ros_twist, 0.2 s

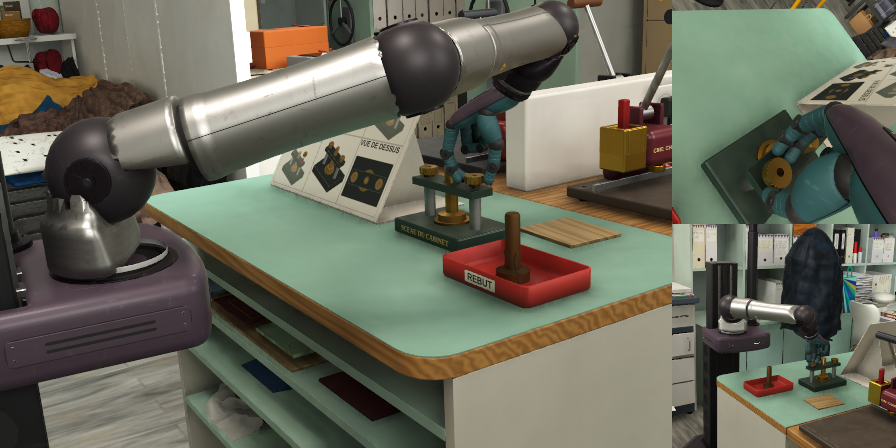R 612 120 110, 1 0 -100, -51 86 -1, 32, tips 15 23 125, 23 70 125, 6 70 125, -10 40 66, -21 39 59. Camera -53 -908 382, 38 89 -27, 91 -41 -7

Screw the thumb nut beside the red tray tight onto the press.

twist: {linear: {x: -0.002, y: 0.000, z: 0.001}, angular: {x: 0.00, y: 0.00, z: 0.00}}
gripper: {position: 0.031}
thumb: {thumb_x: 0.000, thumb_y: 0.000, thumb_z: 0.000}
index: {index_x: 0.000, index_y: 0.000, index_z: 0.000}
middle: {middle_x: 0.000, middle_y: 0.000, middle_z: 0.000}
ring: {ring_x: 0.000, ring_y: 0.000, ring_z: 0.000}
little: {little_x: 0.000, little_y: 0.000, little_z: 0.000}
